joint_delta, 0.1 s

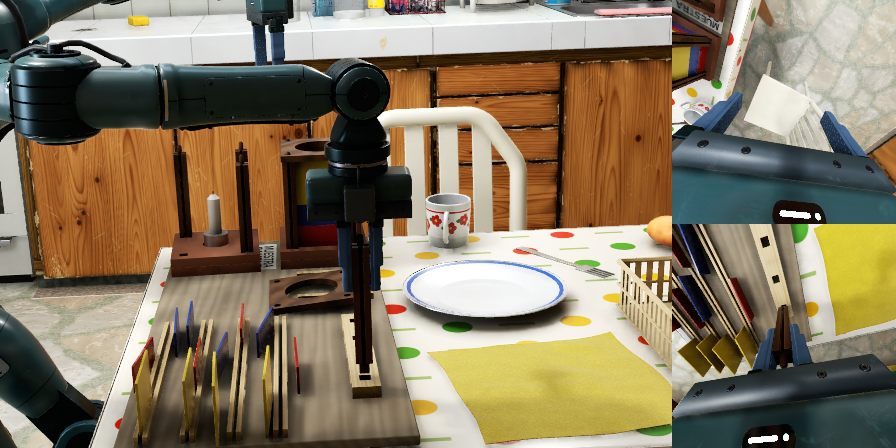R joints 89 44 -91 55 -90 88 -76, 587 -392 145, 0 -1 -100, 100 -5 0, 19. L joints 111 60 -99 86 -80 100 -138, 487 371 279, 1 0 -100, -26 97 0, 110. Torso joints 345. Base. Camera 515 -1469 532, 4 96 -29, 100 -5 -3

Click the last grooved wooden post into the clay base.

R523512505545502527533482 B500500500
